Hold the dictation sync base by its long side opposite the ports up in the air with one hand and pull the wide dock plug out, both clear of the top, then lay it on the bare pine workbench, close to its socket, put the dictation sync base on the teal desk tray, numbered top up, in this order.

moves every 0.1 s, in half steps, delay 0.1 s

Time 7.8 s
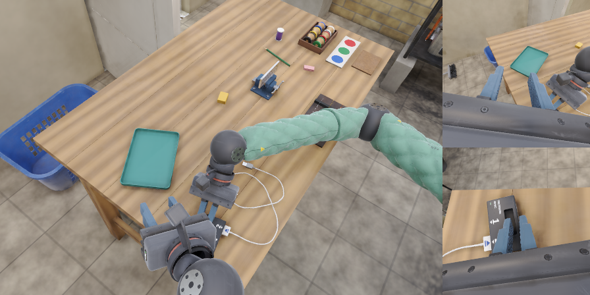C555 R506699326475574437407500537013e635681407 L484640315456545578590522538042e458653164

R502502499
hold
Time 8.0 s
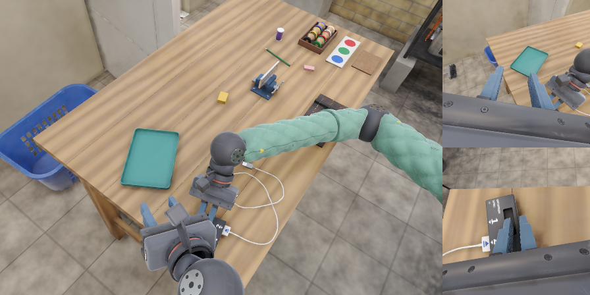C555 R506700326475574437407500537013e635682406 L484640315456545578590522538042e458653164

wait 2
R501498502500500500487
hold
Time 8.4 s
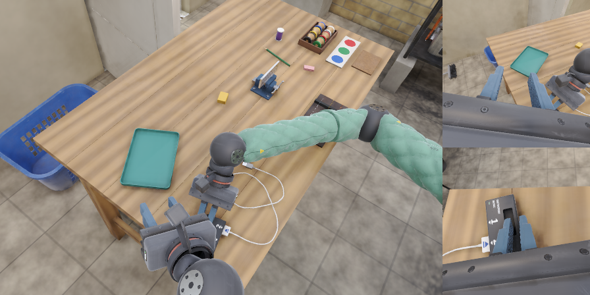C555 R506700326475574437407500537013e634682406 L484640315456545578590522538042e458653164

hold
hold
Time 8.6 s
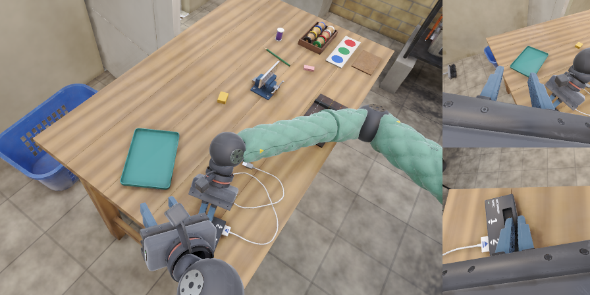C555 R506701326475574437407500537006e634682406 L484640315456545578590522538042e458653164

R503486500e494490502 L506502505499498498500
R503466500e492484503 L513510513497498492500
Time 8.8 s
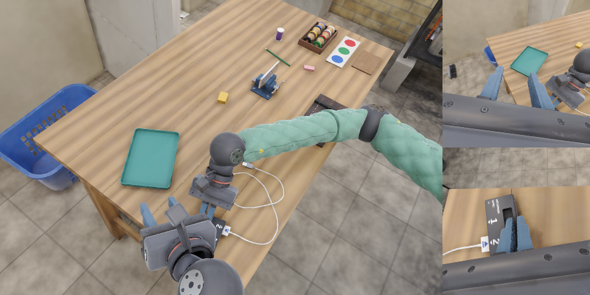C555 R506701326475574437407500537006e634682406 L484640315456545578590522538042e458653164

R501448504e488478504 L521522527493498488500
R496444511498504501500 L528534536489498486500
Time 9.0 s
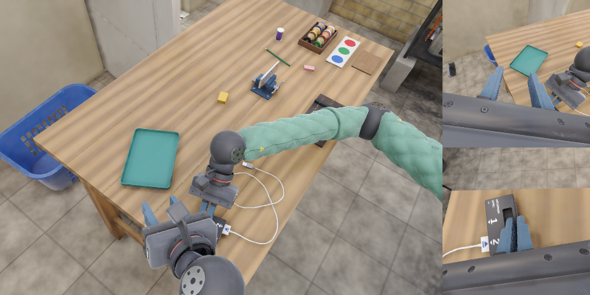C555 R506696326475574437407500537006e634679407 L485642317457548576590519539042e457654169

R484450525498514501500 L534542547487496483500
R473466541500526500500 L539548553486496478500
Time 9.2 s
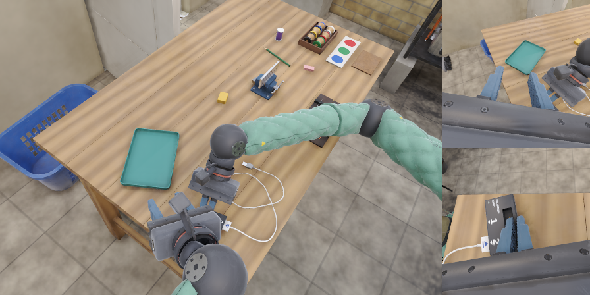C555 R504690328473574438408500540006e634676408 L488647321459554574591516539042e456656177

R466478554500534500500 L541552557484496477500
R463482559500536500500 L541554557483494475500
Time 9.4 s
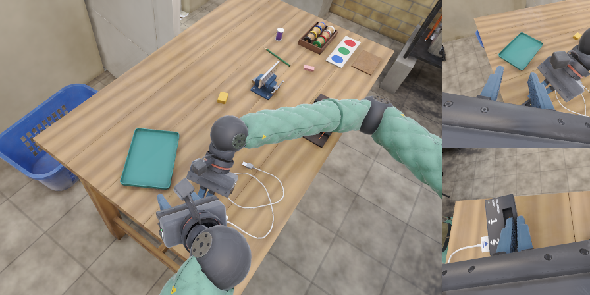C555 R502688331469574440411500546006e634675409 L491651326462559571591512539042e455657182

R462484562500536500500 L536550553484494477500
R462484562501536502500 L527548548488496481500
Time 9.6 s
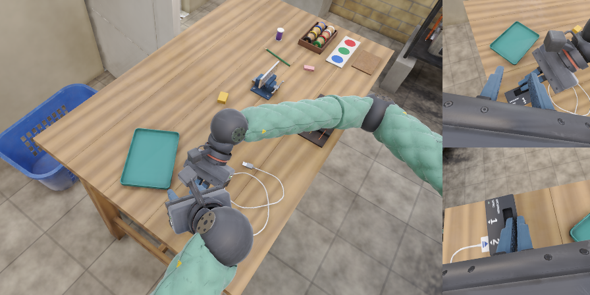C555 R496686339460574446420501560006e635672410 L496659333467568565591504541042e455660196

R464484561501536502500 L513546540491498489500
R461482561501538502500 L504546538
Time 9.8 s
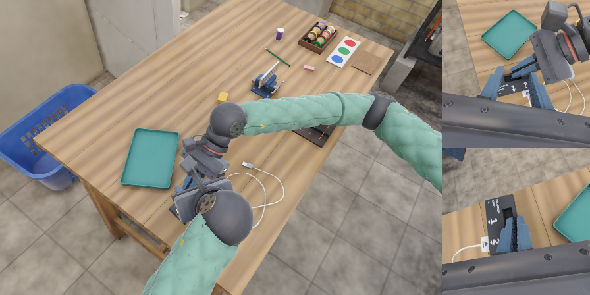C555 R493686345454574450427501568006e635672410 L498663337470572562591501542042e455662199

R463484559500536500500 L496544534
R464486558500534500500 L489544531
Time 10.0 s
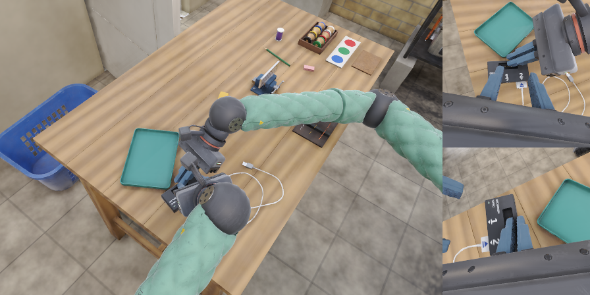C555 R488684353446574459440500580006e635669411 L498669343471574561590500543042e456665204

R469488552500530500500 L489540529
R476488541501524502500 L490530523
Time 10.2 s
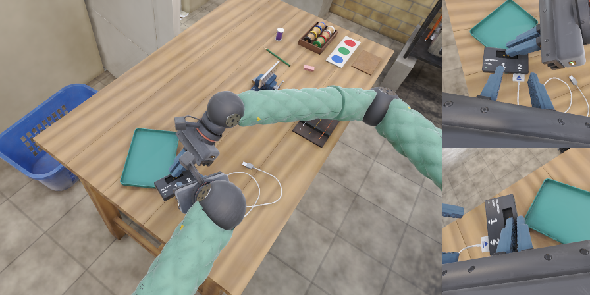C555 R485683358443574464447501585006e635668411 L497673345471574561591500543042e457667205

R487490523501516502500 L495518514
R496494508
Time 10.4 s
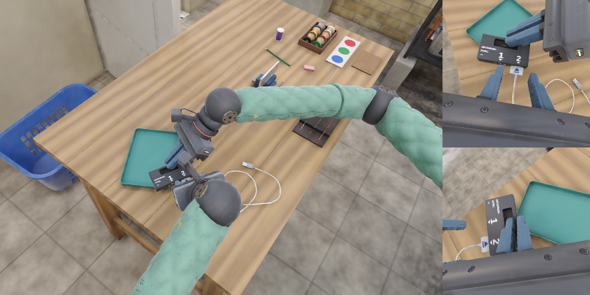C555 R482682363440574470455500589006e634667411 L496677348472574561591500542042e457669206

hold
L502496499
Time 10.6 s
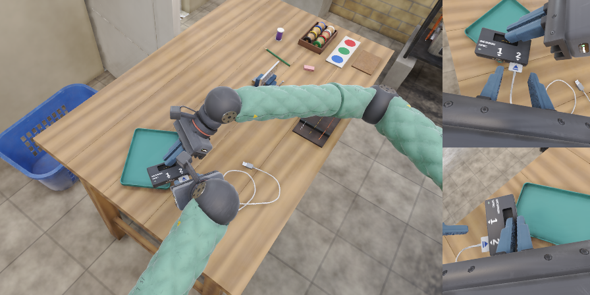C555 R481682364438574472458500591006e634667411 L495678349471574561590500543042e457669206

hold
hold
hold
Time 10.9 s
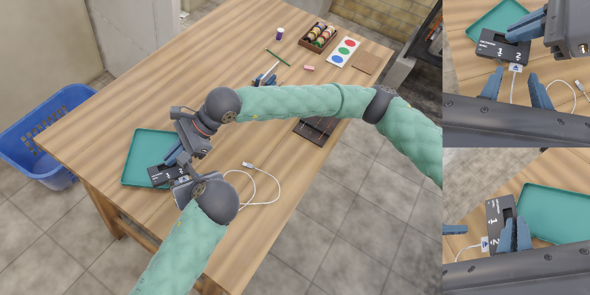C555 R481682364438574472458500591006e634667411 L495678349471574561591500543042e457669206

R500496497 L500496497
hold
hold
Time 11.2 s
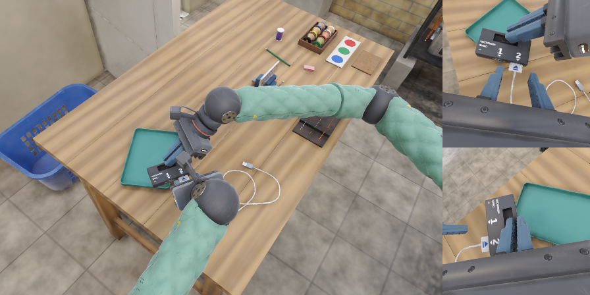C555 R481682364438574472458500591006e634667411 L495678348471574561590500543042e457669206

hold
L499506506
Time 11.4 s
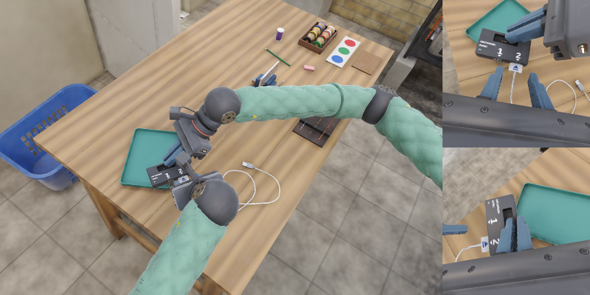C555 R481682364438574472458500591006e634667411 L495678348471574561591500543042e457669206

L496512511
L497516512
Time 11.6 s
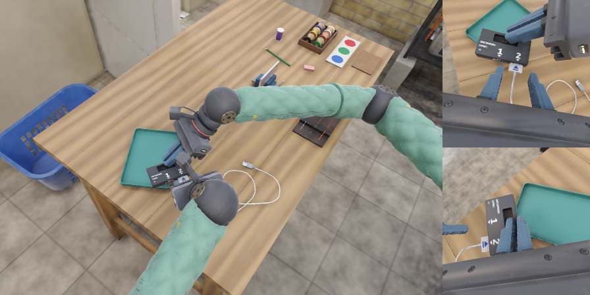C555 R481682364438574472458500591006e634667411 L495679349471574561591500543042e457669206

L497516512
L496514511
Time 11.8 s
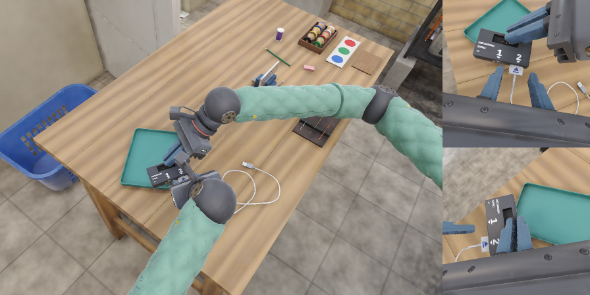C555 R481682364438574472458500591006e634667411 L494681351471574561591500542042e458671207

L496512511
hold
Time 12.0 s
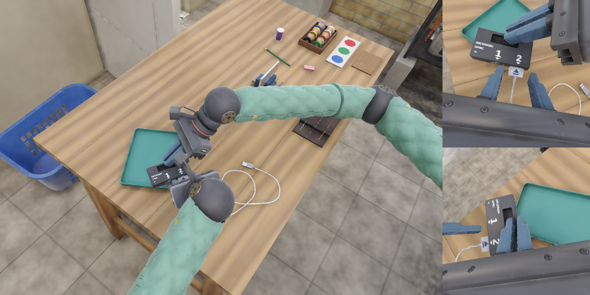C555 R481682364438574472458500591006e634667411 L493683352471574561590500543042e458672208

L501500502
hold
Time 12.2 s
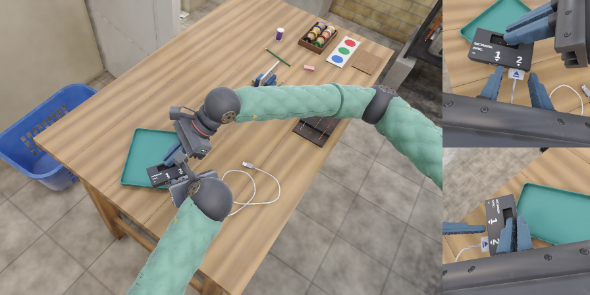C555 R481682364438574472458500591006e634667411 L493684353471574561591500543042e458672208

hold
L502496499500500500460
L502496499500500500460
L502496499500500500460
hold
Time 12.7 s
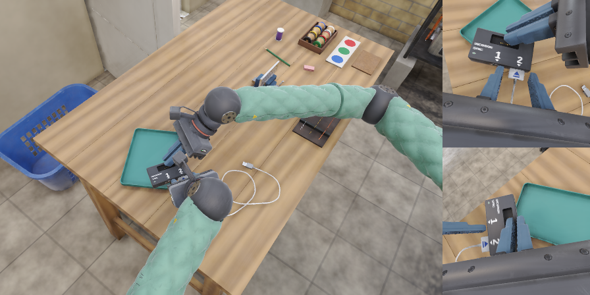C555 R481682364438574472458500591006e634667411 L493684353471574561591500543042e458672208

hold
L503498500500500500473
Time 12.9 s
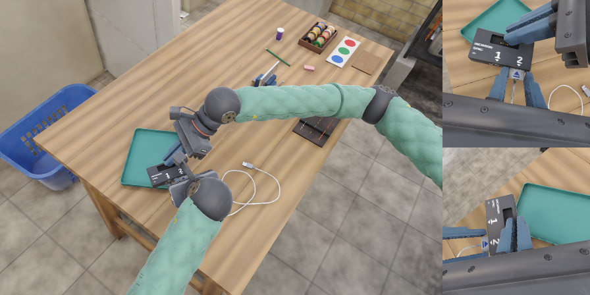C555 R481682364438574472458500591006e634667411 L493684353471574561591500542025e458672208

L503498498
L505498491
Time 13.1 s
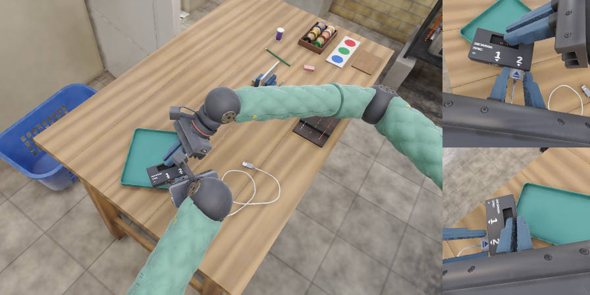C555 R481682364439574472458500591006e634667411 L493684353471574561590500543025e458672208

L511496481
L514496476
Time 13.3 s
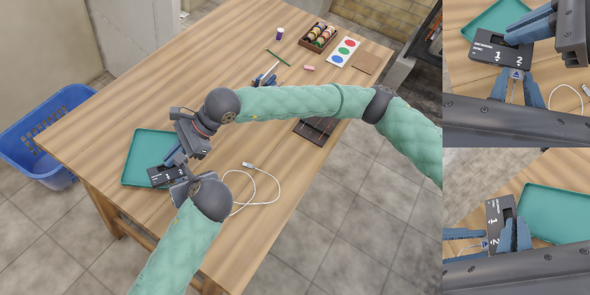C555 R481682363439574471458501591006e634667411 L493684351471573561590500543025e458672206

L515498473
L512498476
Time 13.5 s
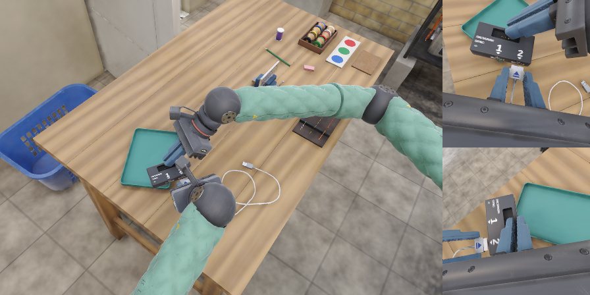C555 R481682364439574472458500591006e634667411 L495684349471574561590500543025e458672206

L510498480
L506498488
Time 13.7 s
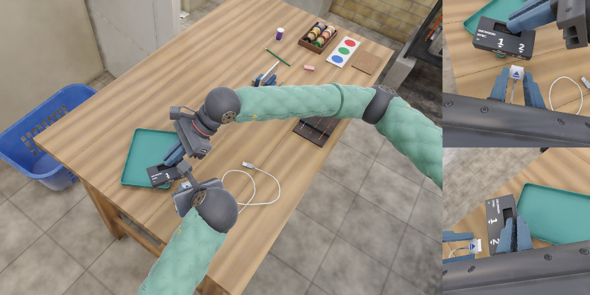C555 R481682364438574472458500591006e634667411 L496684346471574561591500542025e458672203

hold
L504496499
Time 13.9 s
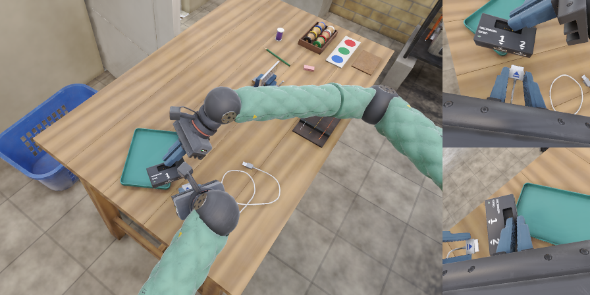C555 R481682364438574472458500591006e634667411 L496684346472574561591500542025e458672203

hold
hold
hold
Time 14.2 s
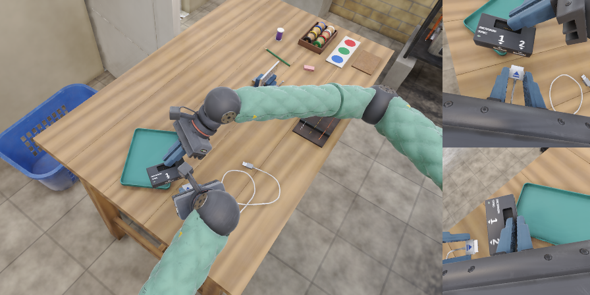C555 R481682364438574472458500591006e634667411 L496684346472574561591500543025e458672203

L502508499499494498500
L503522498498484497500
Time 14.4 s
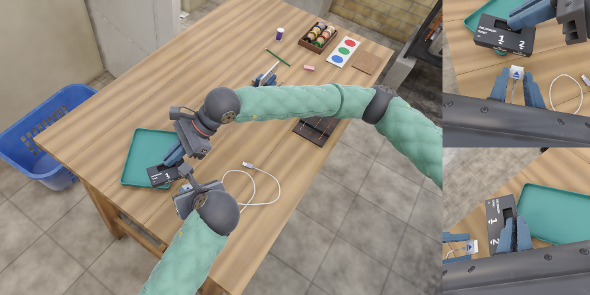C555 R481682364438574472458500591006e634667411 L496685346471574560590499544025e458672203

L505532496496476498500
L505540494495472496500
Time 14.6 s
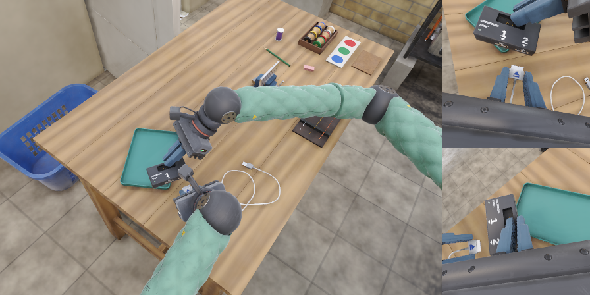C555 R481682364438574472458500591006e634667411 L496687345468575558587499549025e458673204

L505540494495470496500
L506540495493470498500
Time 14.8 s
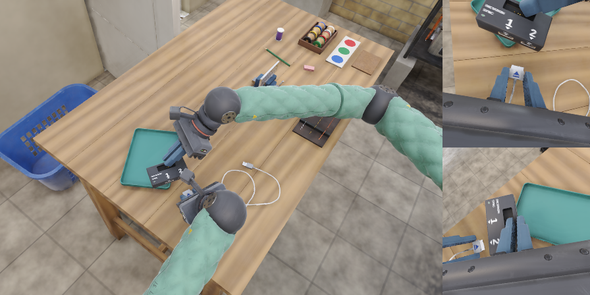C555 R481682364438574472458500591006e634667411 L496692345463577553581499558025e459676207

L504536495493472498500
L504532495495478496500
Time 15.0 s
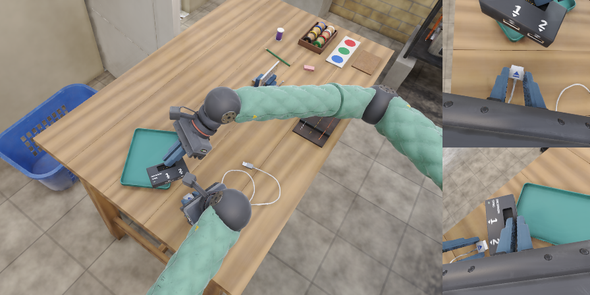C555 R481682364438574472458500591006e634667411 L497698344458579545573500569025e461680212

L502526496499486498500
L503520498
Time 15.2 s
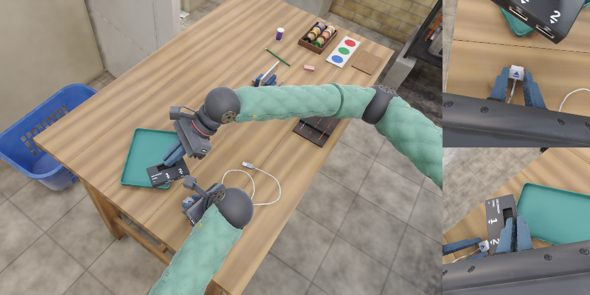C555 R481682364438574472458500591006e634667411 L497700344456580542569500572025e462681213

L502514499
L502508499
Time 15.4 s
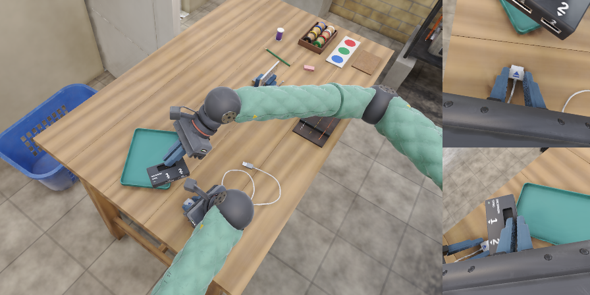C555 R481682364438574472458500591006e634667411 L497703344456579542568499573025e462682213

hold
hold
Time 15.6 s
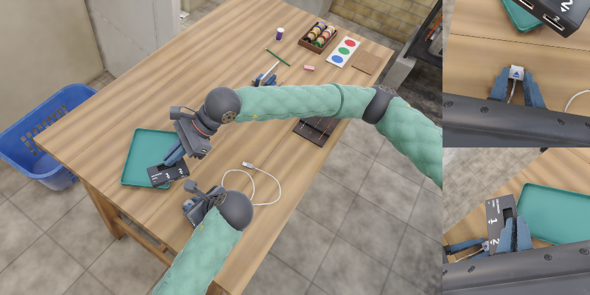C555 R481682364438574472458500591006e634667411 L497703344456579542568499573025e462683213

L503498500
hold
L502498499500500500523
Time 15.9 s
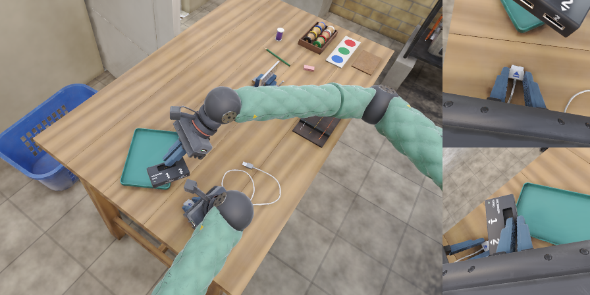C555 R481682364438574472458500591006e634667411 L497704344456579542568499573025e462683213

hold
hold
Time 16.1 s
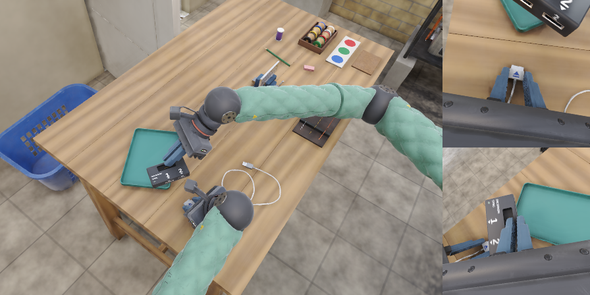C555 R481682364438574472458500591006e634667411 L497704344456579542568499573031e462683213

hold
R500496500500502500500 L502494499
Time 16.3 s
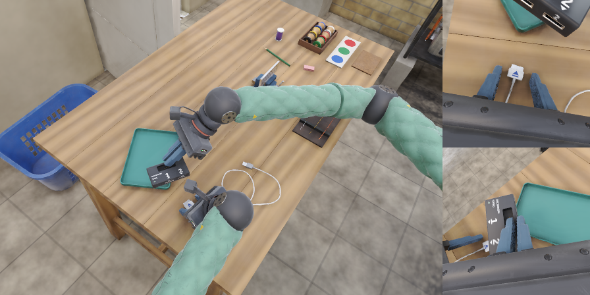C555 R481682364438574472458500591006e634667411 L497704344456579542568499573048e462683213

R492500506500510500500 L504482492
R483504513500522500500 L504468482
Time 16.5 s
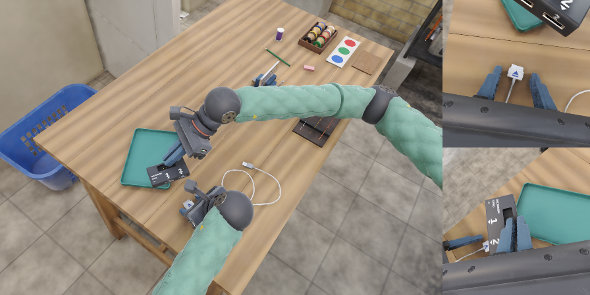C555 R481682364438574472459500591006e634667411 L497703344456579542568499573048e462683213

R473506521500530500500 L507458467
R467506523500536500500 L509454453
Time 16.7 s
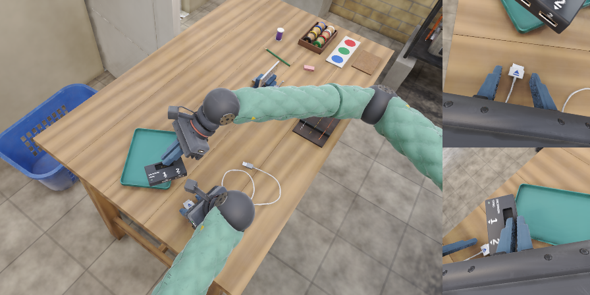C555 R479683365437574477465500594006e633667411 L498701342456579542568499573048e462681212

R466508524500538500500 L512454437
R466510524500538500500 L515454428
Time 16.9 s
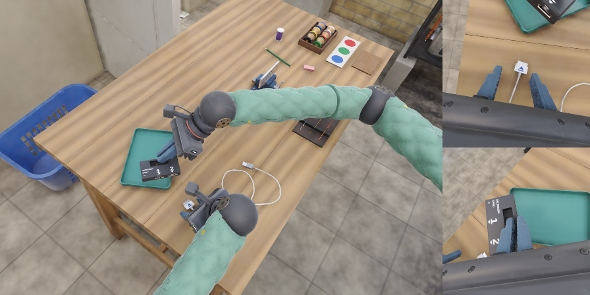C555 R475684368434574485478500597006e630666410 L498696338456579542568499573048e461679209

R470514523501536502500e467506487 L515458428
R476520521501532502500 L514460433
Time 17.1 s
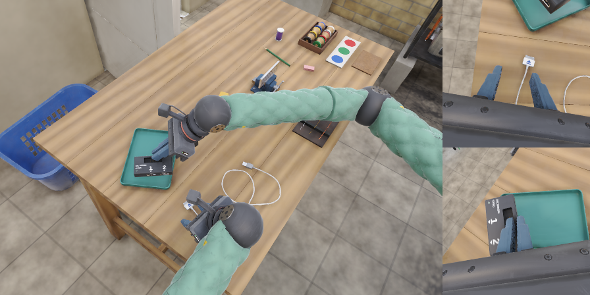C555 R471685371433574494491500600006e627667409 L500691330456579542568499573048e459677204

R485530514500520500500 L512470450
R495536506 L509478465
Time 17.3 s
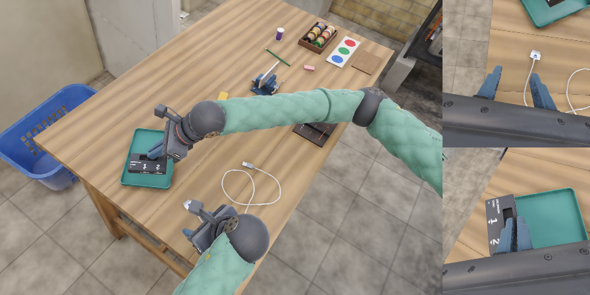C555 R468688374433574504506500600006e624668407 L501686321456579542568499573048e458674197

R503524500 L505490484
L504494495
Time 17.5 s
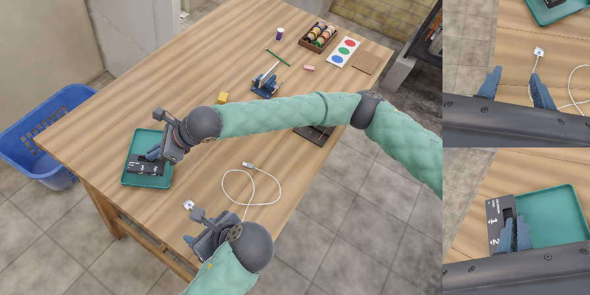C555 R467693374433574505507500600006e624670407 L502685318456579542568499573048e458673196

hold
R502494499
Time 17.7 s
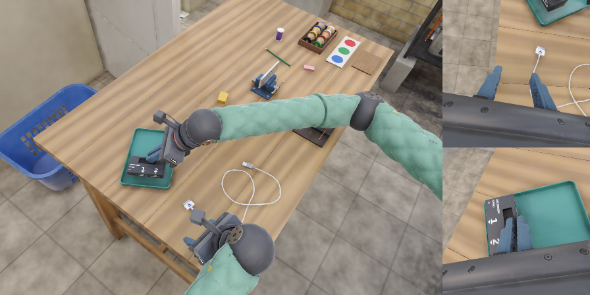C555 R468693374433574505507500600006e624670407 L502685318456579542568499573048e458673196

hold
hold
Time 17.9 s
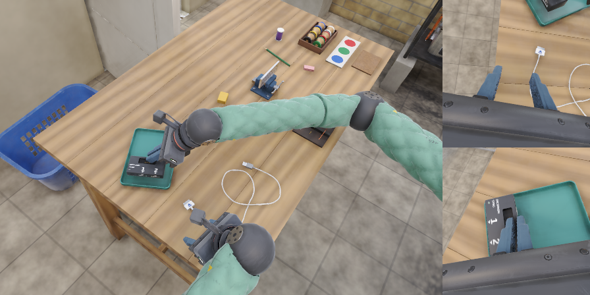C555 R467693374433574505507500600006e624670407 L502685318456579542568499573048e458673196

hold
R504494502
L504498502
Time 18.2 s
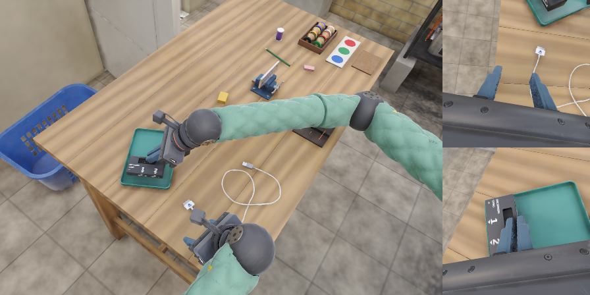C555 R467693374433574505507500600006e624670407 L502685318456579542568499573048e458673196

hold
hold
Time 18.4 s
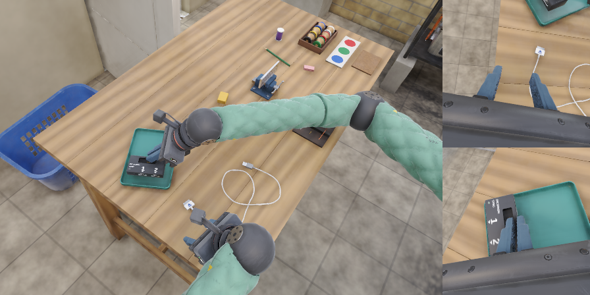C555 R467693374433574505507500600006e624670407 L502685318456579542568499573048e458673196

hold
R503508500
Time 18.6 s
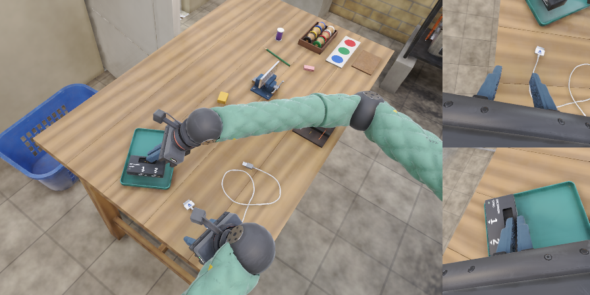C555 R467693374433574505507500600006e624670407 L502685318456579542568499573048e458673196

R503520500
R503526500
